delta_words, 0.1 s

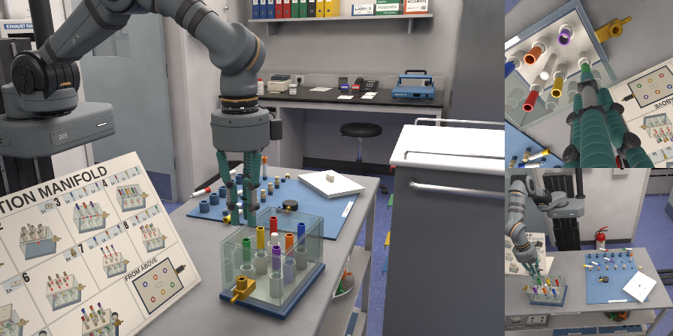R -23 340 743, 1 100 0, -27 0 -96, 21. Base. Camera 509, -1 31 95, 100 3 0

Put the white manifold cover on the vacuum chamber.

R up 12 tipaway 0 B500500500
